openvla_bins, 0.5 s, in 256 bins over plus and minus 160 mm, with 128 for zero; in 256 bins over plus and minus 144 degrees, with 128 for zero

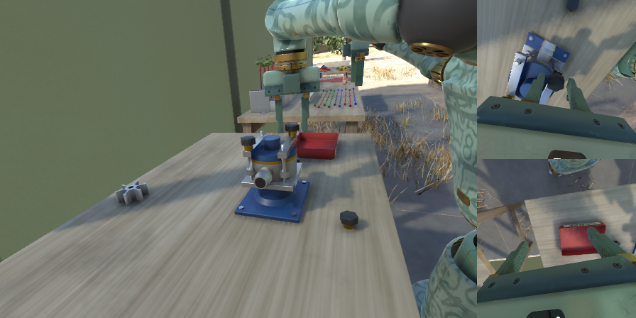R 388 -260 819, 11 93 36, -28 38 -88, 110. L 121 -74 558, 11 92 36, 98 -5 -19, 41. Base. Camera 309, -11 -93 -36

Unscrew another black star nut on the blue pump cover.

128 128 128 128 128 128 255 128 127 128 134 181 149 96 128 128 128
